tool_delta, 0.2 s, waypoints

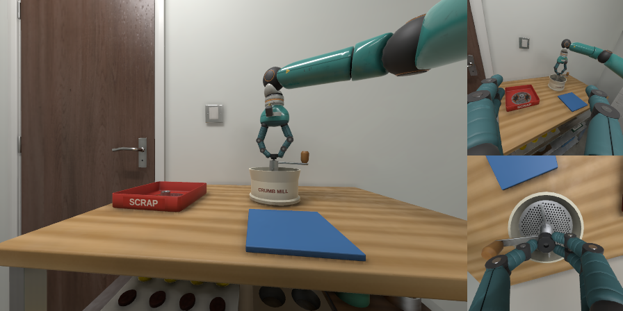R 130 -8 499, 0 100 1, -92 0 39, 22, tips 0 -20 146, 12 18 147, -12 20 146. L -308 -177 145, 59 7 81, 81 -8 -58, 126, tips 0 75 145, 12 -74 147, -12 -74 147. Base. Head -25 0. Camera 142, 0 0 100, 100 0 0

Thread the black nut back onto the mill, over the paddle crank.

R500500500501501481505t500497499i500503499m500503499 L500500500 B500500500 E500500
